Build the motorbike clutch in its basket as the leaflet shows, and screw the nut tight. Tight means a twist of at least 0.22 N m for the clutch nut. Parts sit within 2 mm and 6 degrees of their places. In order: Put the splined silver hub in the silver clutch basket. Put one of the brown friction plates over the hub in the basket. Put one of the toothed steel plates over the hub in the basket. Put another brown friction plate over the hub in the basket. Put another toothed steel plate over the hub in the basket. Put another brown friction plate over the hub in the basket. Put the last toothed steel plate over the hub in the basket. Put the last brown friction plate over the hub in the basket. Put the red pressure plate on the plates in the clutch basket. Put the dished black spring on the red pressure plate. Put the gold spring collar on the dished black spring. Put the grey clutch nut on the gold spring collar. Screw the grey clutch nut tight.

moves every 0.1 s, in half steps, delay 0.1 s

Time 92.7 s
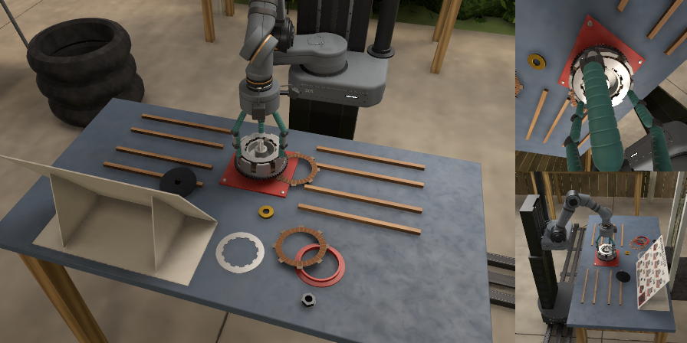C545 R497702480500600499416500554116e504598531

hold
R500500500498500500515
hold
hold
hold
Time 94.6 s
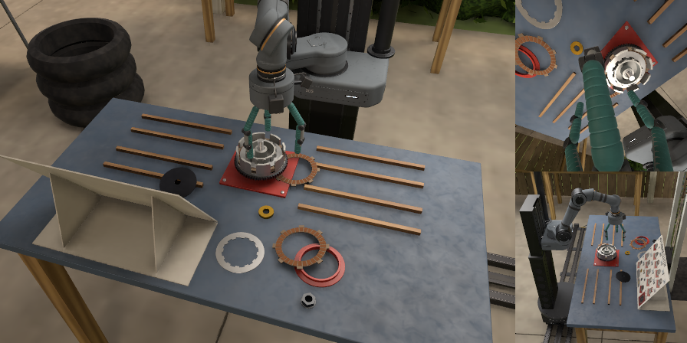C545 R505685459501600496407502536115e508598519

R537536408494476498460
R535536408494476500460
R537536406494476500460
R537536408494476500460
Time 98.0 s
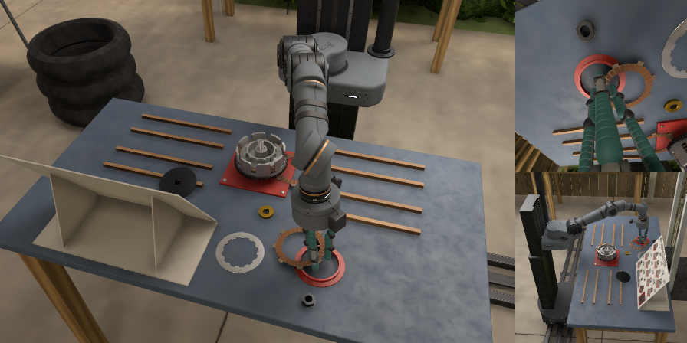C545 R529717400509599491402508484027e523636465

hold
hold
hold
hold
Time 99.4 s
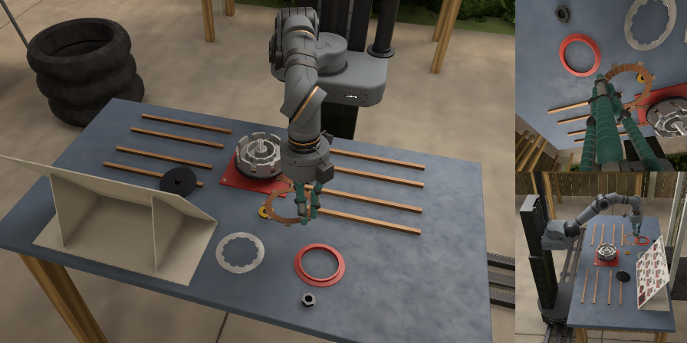C545 R521696419507599492401506489019e517616483

R463454598508508502500
R463458598508508504500
R463466600508508504500
R463478602508508502500
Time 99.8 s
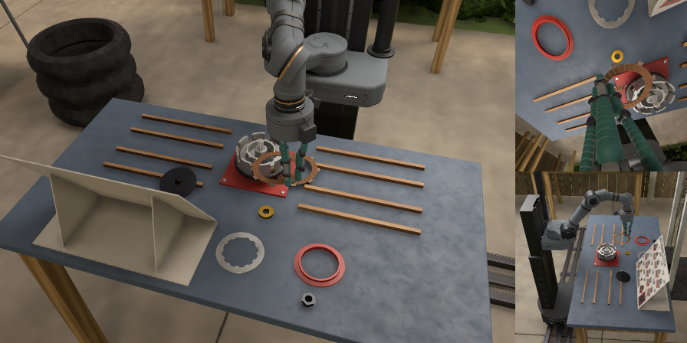C545 R513687440504600494400504496019e512605502

R461500602508510502500
R463522596508508504500
R473544572506506502500
R483558546504504500500
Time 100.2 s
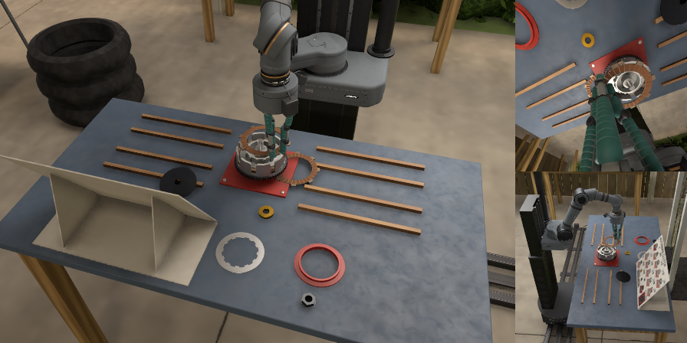C545 R505686461501600498400501502020e508598520

R492550522504502500500
R498532506
R500516500
R500506500
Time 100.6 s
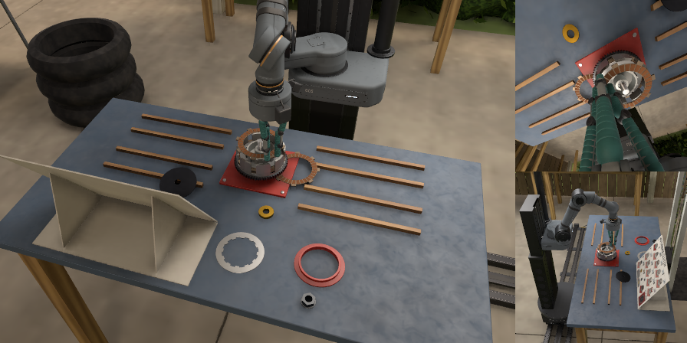C545 R503696468501600500400501504019e507599521

hold
hold
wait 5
R502508500
R502514500500500502500
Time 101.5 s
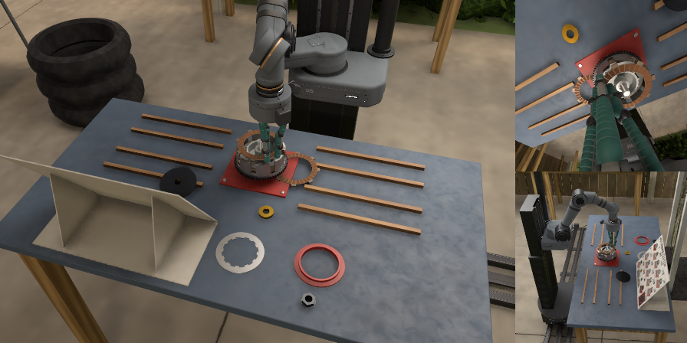C545 R503697468501600500400501504019e507599521

R502514500
R500508500
R500504502
hold
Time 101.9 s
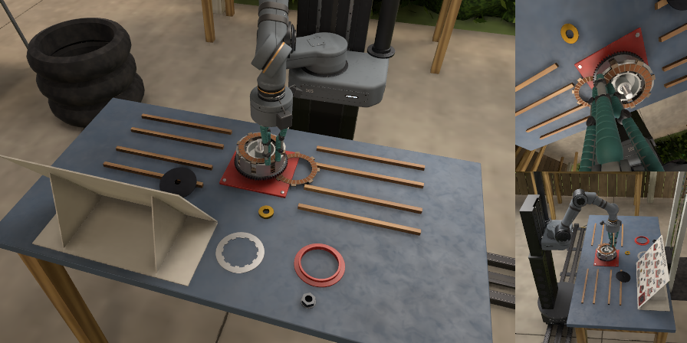C545 R503700468500600500400500504019e507599520

R500500500
hold
hold
R500500500500500500516
hold
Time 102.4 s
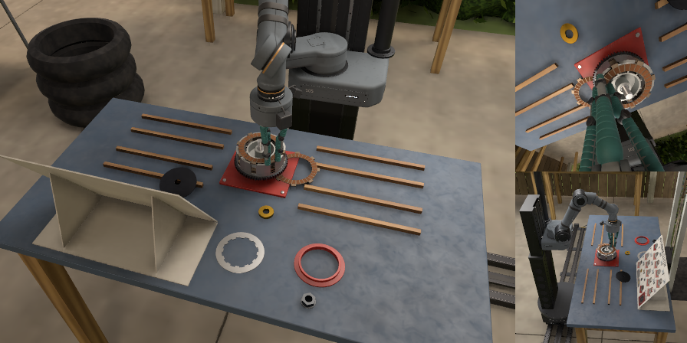C545 R503700468500600500400500504020e507599520

hold
hold
hold
hold
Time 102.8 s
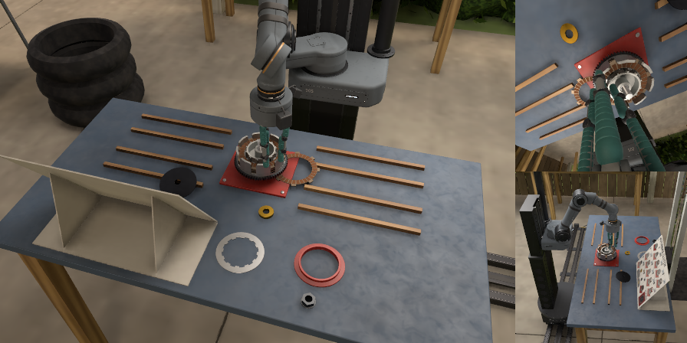C545 R503700468500600500400500504036e507599520

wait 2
R500472500
R498444498
R496430486
R490434470
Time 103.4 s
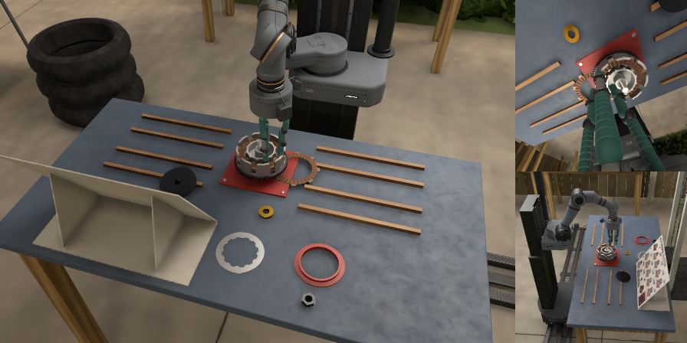C545 R503692467500600500400500504036e507598522

R481474444
R473518420502498500540e487540422
R469542410502498500540
R469548410500498500540
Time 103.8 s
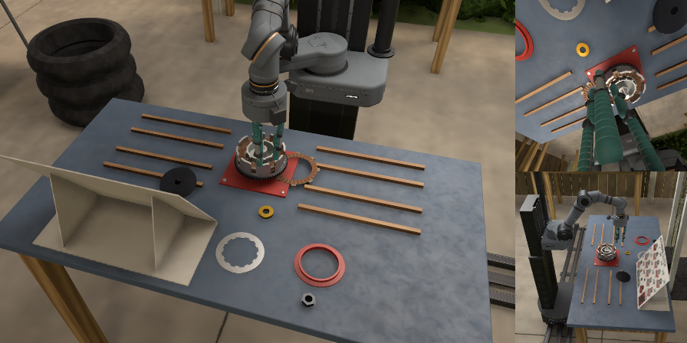C545 R499689454501600501400501503040e506601513

R471548410498498502540
R471548412496498502540
R469548412496498502540
R467548412498498502540
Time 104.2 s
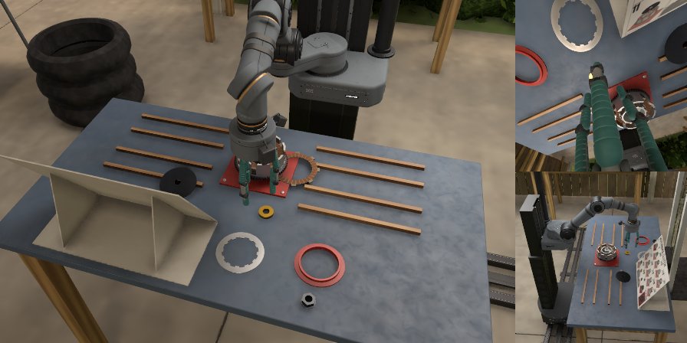C545 R492699435501600501400501502073e503613493

R471550412498498502540
R471550412496498502540
R475544426496498502532
R479536442
